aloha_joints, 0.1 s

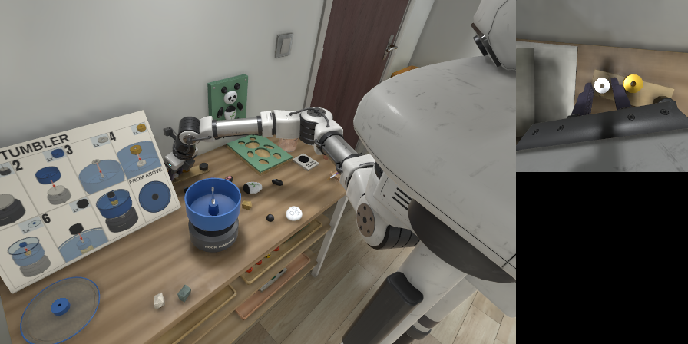R joints 19 88 -97 86 -105 64 38, 834 279 27, 33 21 -92, 55 -83 0, 33. Torso joints 594. Base. Camera 59 410 671, 66 -40 -63, -46 -89 8
[0.333, 1.543, -1.698, 1.506, -1.838, 1.117, 0.664, 0.30, 0.594, 0.000, 0.000, 0.000]

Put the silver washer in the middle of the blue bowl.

[0.333, 1.543, -1.698, 1.506, -1.837, 1.117, 0.662, 0.22, 0.594, 0.000, 0.000, 0.000]
